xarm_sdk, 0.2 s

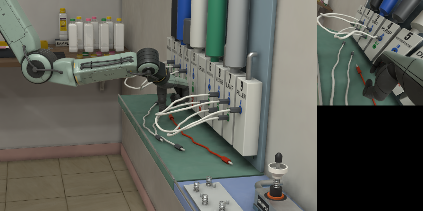R 707 -59 55, 15 17 -97, 81 55 22, 13, tips 22 32 128, 24 76 130, 8 52 89, -13 49 79. Camera 159 -1747 552, 27 93 -26, 96 -28 2
arm.set_servo_cartesian([706.6, -58.8, 54.5, 167.2, -3.0, 124.8])
arm.set_gripper_position(93)
arm.move_thumb(22.2, 32.5, 128.4)
arm.move_index(23.5, 76.3, 130.0)
arm.move_middle(8.1, 52.0, 89.2)
arm.move_ring(-13.3, 48.5, 79.4)

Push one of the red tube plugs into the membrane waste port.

arm.set_servo_cartesian([703.6, -52.4, 51.7, 167.6, -8.0, 117.8])
arm.set_gripper_position(77)
arm.move_thumb(22.2, 33.8, 128.0)
arm.move_index(23.5, 74.9, 129.5)
arm.move_middle(8.1, 53.0, 89.3)
arm.move_ring(-13.3, 48.5, 80.2)
